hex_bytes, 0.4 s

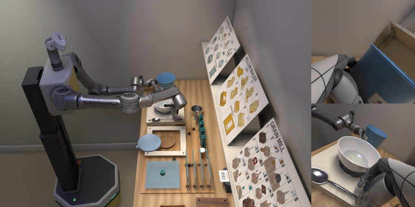R 41 1349 1536, -12 99 0, 1 0 100, 18, tips 16 34 135, 25 68 135, 6 68 135, -11 69 132. L -14 1369 1894, 77 23 -60, -62 0 -79, 104, tips 8 13 130, 25 -123 128, 7 -122 130, -11 -119 129. Base. Camera 1432, -4 63 78, 100 6 0

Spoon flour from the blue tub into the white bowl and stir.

7CD7FD98A800800800D348008008008008008008008008008008008008008008008008008000008008008008008008008008008007F68137FE800800800
